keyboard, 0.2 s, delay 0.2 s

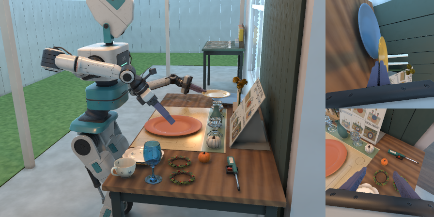R 13 463 1314, 62 77 15, 23 0 -97, 92. L 278 594 2199, 84 27 -46, 24 -96 -13, 3. Base. Camera 679, -1 31 95, 100 3 0

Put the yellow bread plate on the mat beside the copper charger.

L> a46 f3 s14 e4 x3
